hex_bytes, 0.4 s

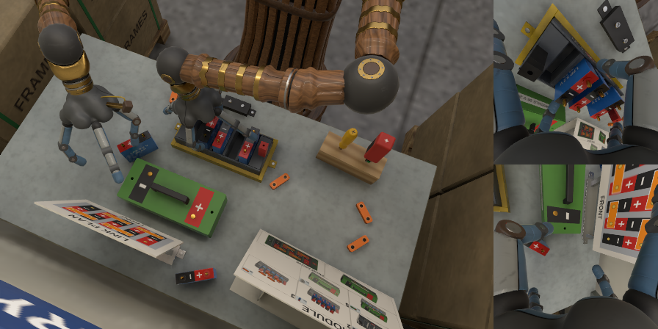R -354 869 322, 9 86 -50, -88 -17 -45, 115, tips 0 -68 179, 146 0 157, 0 67 178, -146 0 157. L -104 969 435, 19 98 -8, 38 0 92, 111, tips 0 65 178, 145 0 158, 0 -65 179, -145 0 159. Base. Camera 1897, 0 95 31, 100 0 0

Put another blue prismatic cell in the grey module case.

64364E80192E8A78616868008008008008008008008008008008008007007C951383582A80666F8008378008008008008007C48017F88007F2800800800
